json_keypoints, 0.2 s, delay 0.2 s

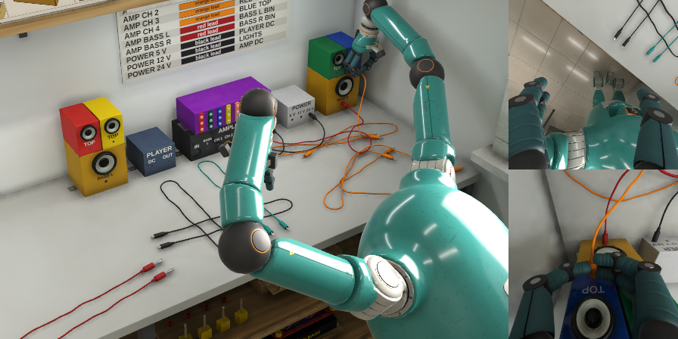R 415 -736 141, 16 -9 -98, 53 85 1, 3, tips 0 -12 131, 12 8 131, -12 10 132. L 372 167 258, 0 0 -100, 0 -100 0, 126, tips 0 75 145, 12 -74 147, -12 -74 147. Base. Camera -136 1379 1231, 32 -76 -56, -92 -40 2
{"right": {"points": [396.0, -725.3, 258.7, 408.5, -746.1, 140.5, 420.9, -726.2, 140.7], "thumb": [0.0, -11.9, 130.6], "index": [11.5, 7.8, 131.1], "middle": [-11.5, 9.6, 131.8]}, "left": {"points": [371.7, 166.9, 378.1, 371.7, 93.9, 258.1, 371.7, 240.0, 258.1], "thumb": [0.0, 75.1, 145.4], "index": [11.5, -74.0, 146.6], "middle": [-11.5, -74.0, 146.6]}, "base": [0.0, 0.0, 0.000]}

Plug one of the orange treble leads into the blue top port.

{"right": {"points": [400.9, -726.1, 258.5, 415.5, -746.1, 140.6, 426.1, -729.1, 140.7], "thumb": [0.0, 4.1, 119.6], "index": [11.5, -4.2, 123.2], "middle": [-11.5, -4.4, 123.8]}, "left": {"points": [372.3, 166.6, 377.8, 372.2, 93.6, 257.8, 372.2, 239.7, 257.8]}, "base": [0.1, 0.0, 0.000]}
